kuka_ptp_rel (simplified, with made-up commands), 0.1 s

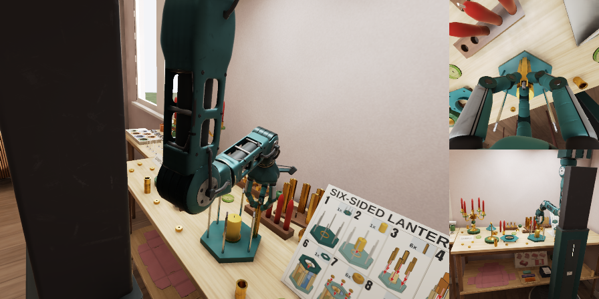R joints -14 -10 113 10 -63 164, 382 94 146, 3 0 -100, -87 -49 -3, 7, tips 0 -13 152, 12 7 152, -8 5 151. Torso joints 836. Base. Camera -136 -326 544, 61 73 -33, 78 -61 9

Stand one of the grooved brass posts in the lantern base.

GRIP(9.5)
SET_thumb({thumb_x 0.0, thumb_y -1.4, thumb_z 0.6})
SET_index({index_x 1.8, index_y 1.2, index_z 0.7})
SET_middle({middle_x -1.3, middle_y 1.2, middle_z 0.7})
